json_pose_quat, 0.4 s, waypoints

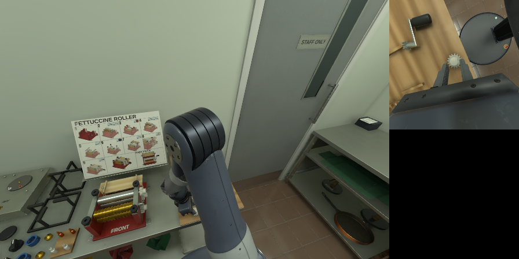R 332 60 55, -5 -34 -94, -99 14 0, 29. Base. Camera 25 132 749, 78 -20 -59, -25 -97 0
{"arm": {"position": [0.332, 0.060, 0.055], "rotation": [0.132, 0.645, -0.744, 0.116], "gripper": 0.029}, "base": [0.000, 0.000, 0.000]}

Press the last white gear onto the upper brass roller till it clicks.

{"arm": {"position": [0.331, 0.052, 0.036], "rotation": [0.133, 0.645, -0.744, 0.116], "gripper": 0.010}}
